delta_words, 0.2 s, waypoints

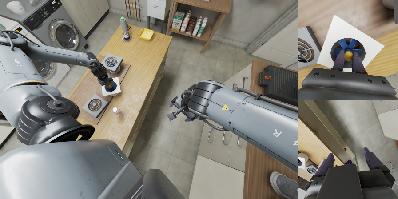R 158 507 116, 0 100 0, 70 0 -72, 94. L -330 753 397, 1 100 -1, 84 0 54, 26. Base. Camera 857, 0 94 34, 100 0 0

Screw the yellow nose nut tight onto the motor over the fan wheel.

R right 0 L down 2 tipaway 1 cw 27 close 25 B500500500
